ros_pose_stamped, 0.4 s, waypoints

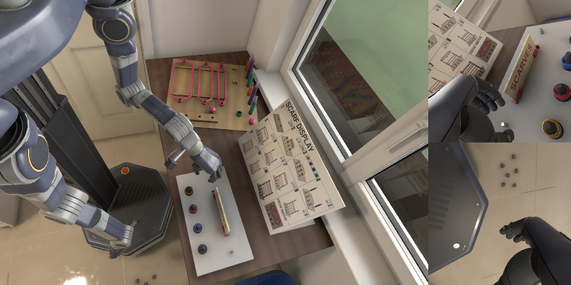R 66 -224 464, -81 12 -58, 50 -38 -78, 96, tips 15 -12 123, 21 106 124, 4 106 125, -13 107 122, -28 104 102. L 408 21 847, -1 -1 -100, -98 20 1, 38, tips 15 -20 124, 21 -73 125, 4 -73 125, -12 -74 122, -28 -76 109. Base. Camera 425 -333 1656, -1 53 -85, 97 22 12
right_pose: {position: {x: 0.0659, y: -0.2244, z: 0.4640}, orientation: {x: -0.753, y: -0.471, z: 0.351, w: 0.297}}
right_gripper: {position: 0.0960}
right_thumb: {thumb_x: 0.0150, thumb_y: -0.0121, thumb_z: 0.1231}
right_index: {index_x: 0.0211, index_y: 0.1057, index_z: 0.1242}
right_middle: {middle_x: 0.0040, middle_y: 0.1063, middle_z: 0.1253}
right_ring: {ring_x: -0.0125, ring_y: 0.1067, ring_z: 0.1216}
right_little: {little_x: -0.0282, little_y: 0.1044, little_z: 0.1022}
left_pose: {position: {x: 0.4081, y: 0.0214, z: 0.8466}, orientation: {x: 0.633, y: -0.774, z: 0.000, w: 0.005}}
left_gripper: {position: 0.0379}
left_thumb: {thumb_x: 0.0149, thumb_y: -0.0201, thumb_z: 0.1242}
left_index: {index_x: 0.0211, index_y: -0.0727, index_z: 0.1252}
left_middle: {middle_x: 0.0035, middle_y: -0.0733, middle_z: 0.1251}
left_ring: {ring_x: -0.0124, ring_y: -0.0740, ring_z: 0.1219}
left_little: {little_x: -0.0278, little_y: -0.0758, little_z: 0.1094}
base: {forward: 0.0000, left: 0.0000, turn_left: 0.000}

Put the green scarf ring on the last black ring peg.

right_pose: {position: {x: 0.0662, y: -0.2246, z: 0.4638}, orientation: {x: -0.754, y: -0.470, z: 0.351, w: 0.296}}
right_thumb: {thumb_x: 0.0149, thumb_y: -0.0120, thumb_z: 0.1231}
left_pose: {position: {x: 0.3978, y: 0.1482, z: 0.8453}, orientation: {x: 0.788, y: -0.615, z: -0.001, w: 0.004}}
left_thumb: {thumb_x: 0.0152, thumb_y: -0.0202, thumb_z: 0.1243}
left_middle: {middle_x: 0.0036, middle_y: -0.0733, middle_z: 0.1250}
left_ring: {ring_x: -0.0123, ring_y: -0.0737, ring_z: 0.1219}
left_little: {little_x: -0.0280, little_y: -0.0759, little_z: 0.1094}
base: {forward: -0.0001, left: 0.0000, turn_left: 0.000}
